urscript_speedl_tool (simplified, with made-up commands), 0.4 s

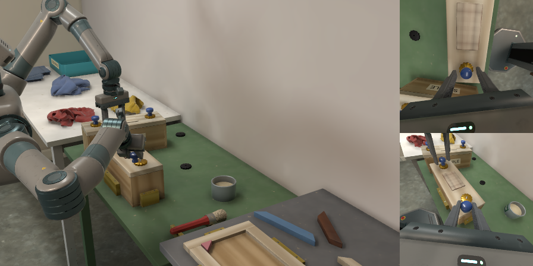R -240 708 1564, 10 66 75, 99 0 -13, 33. L -356 734 1846, 0 100 0, -75 0 -66, 60. Base. Camera 912, -1 37 93, 100 2 0

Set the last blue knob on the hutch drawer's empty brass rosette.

right: speedl(in_tool([0.049, 0.000, 0.071, 0.00, 0.00, 0.00]), a=5)
right: rq_move(208)
left: speedl(in_tool([0.000, 0.000, 0.000, 0.00, 0.00, 0.00]), a=5)
left: rq_move(135)
set_base([0.000, 0.000, 0.000])
